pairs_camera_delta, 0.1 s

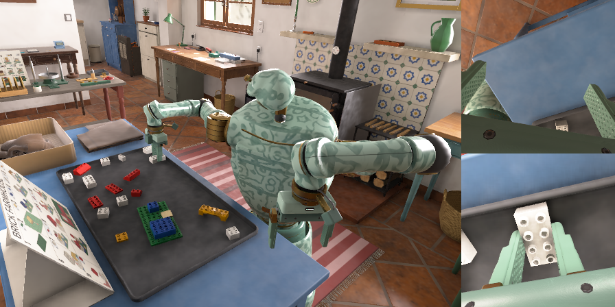R -321 14 1335, -5 89 46, 64 38 -66, 30. L 152 196 683, -5 89 45, -99 -1 -10, 110. Base. Camera 664, 4 -89 -46

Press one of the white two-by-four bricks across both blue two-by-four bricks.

R: position x=+0 y=-1 z=-1 grip=-10 | L: position x=+0 y=+0 z=+0 | base forward=+0 left=+0 turn_left=+0.0
